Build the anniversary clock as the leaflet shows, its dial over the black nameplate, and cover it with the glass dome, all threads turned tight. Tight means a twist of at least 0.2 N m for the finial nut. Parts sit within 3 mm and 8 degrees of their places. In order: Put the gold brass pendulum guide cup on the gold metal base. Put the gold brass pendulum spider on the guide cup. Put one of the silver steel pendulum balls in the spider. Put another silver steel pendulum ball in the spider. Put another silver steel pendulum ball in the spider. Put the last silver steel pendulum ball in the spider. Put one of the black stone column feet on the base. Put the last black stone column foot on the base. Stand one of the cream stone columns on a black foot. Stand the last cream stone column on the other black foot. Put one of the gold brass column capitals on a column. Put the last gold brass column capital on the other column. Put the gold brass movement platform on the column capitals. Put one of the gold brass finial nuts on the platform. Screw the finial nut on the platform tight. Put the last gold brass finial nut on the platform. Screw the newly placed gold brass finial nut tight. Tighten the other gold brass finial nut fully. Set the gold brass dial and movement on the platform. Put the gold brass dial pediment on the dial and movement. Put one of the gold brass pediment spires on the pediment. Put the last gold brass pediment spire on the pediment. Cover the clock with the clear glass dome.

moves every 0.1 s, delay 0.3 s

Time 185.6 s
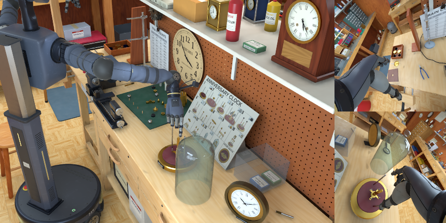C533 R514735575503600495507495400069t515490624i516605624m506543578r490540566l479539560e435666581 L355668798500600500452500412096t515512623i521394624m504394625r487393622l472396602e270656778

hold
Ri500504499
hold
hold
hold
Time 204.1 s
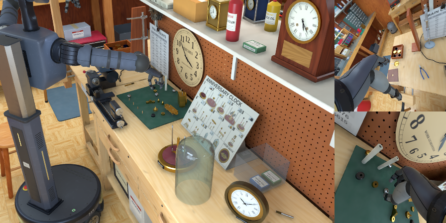C533 R485768727503598480599500515022t515521624i515573625m507543574r490540566l479539560e467694656 L355668798500600500452500412096t515512623i521394624m504394625r487393622l472396602e270656778

R500509497485500498500
R500510496484500497500
R500512496484500497500
R500512496485500498500
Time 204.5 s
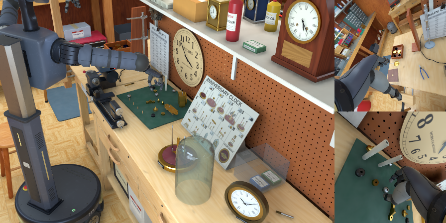C533 R484770726505594466599500515022t515521624i515573625m507543574r490540566l479539560e466696662 L355668798500600500452500412096t515512623i521394624m504394625r487393622l472396602e270656778

R500510497489500498500e492504519
R500507498493500498500
R500503499496500499500
hold
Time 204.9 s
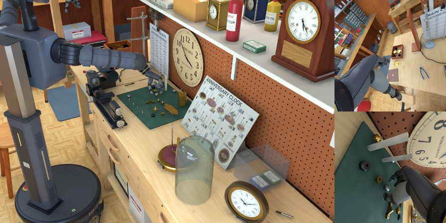C533 R485775723508583445599500515022t515521624i515573625m507543574r490540566l479539560e462700673 L355668798500600500452500412096t515512623i521394624m504394625r487393622l472396602e270656778

hold
Rt500503500i500497500
Rt500504500i500496500
hold
